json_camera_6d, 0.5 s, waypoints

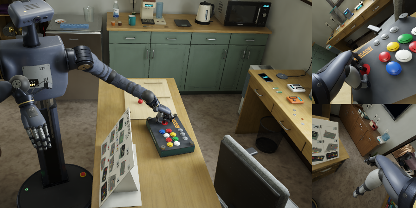R -452 132 1151, -7 83 55, 63 46 -62, 96, tips 15 -12 123, 21 106 124, 4 106 125, -13 107 122, -28 104 102. L 51 117 1780, -4 84 54, -96 12 -25, 21, tips 17 -22 107, 17 -71 108, 6 -44 64, -10 -42 57, -21 -41 52. Base. Camera 1130, 7 -83 -55
{"right": {"position": [-0.452, 0.132, 1.151], "rotation": [0.773, -0.307, 0.556, 0.631, 0.462, -0.622], "gripper": 0.096, "thumb": [0.015, -0.012, 0.123], "index": [0.021, 0.106, 0.124], "middle": [0.004, 0.106, 0.125], "ring": [-0.013, 0.107, 0.122], "little": [-0.028, 0.104, 0.102]}, "left": {"position": [0.051, 0.117, 1.780], "rotation": [0.273, 0.527, -0.805, -0.961, 0.117, -0.250], "gripper": 0.021, "thumb": [0.017, -0.022, 0.107], "index": [0.017, -0.071, 0.108], "middle": [0.006, -0.044, 0.064], "ring": [-0.010, -0.042, 0.057], "little": [-0.021, -0.041, 0.052]}, "base": [0.000, 0.000, 0.000]}

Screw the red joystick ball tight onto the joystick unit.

{"right": {"position": [-0.451, 0.133, 1.151], "rotation": [0.773, -0.307, 0.556, 0.632, 0.462, -0.622], "gripper": 0.096, "thumb": [0.015, -0.012, 0.123], "index": [0.021, 0.106, 0.124], "middle": [0.004, 0.106, 0.125], "ring": [-0.013, 0.107, 0.122], "little": [-0.028, 0.104, 0.102]}, "left": {"position": [0.051, 0.117, 1.780], "rotation": [0.273, 0.527, -0.805, -0.961, 0.117, -0.249], "gripper": 0.026, "thumb": [0.016, -0.019, 0.107], "index": [0.016, -0.075, 0.108], "middle": [0.006, -0.044, 0.072], "ring": [-0.010, -0.041, 0.061], "little": [-0.021, -0.039, 0.056]}, "base": [0.000, 0.000, 0.000]}
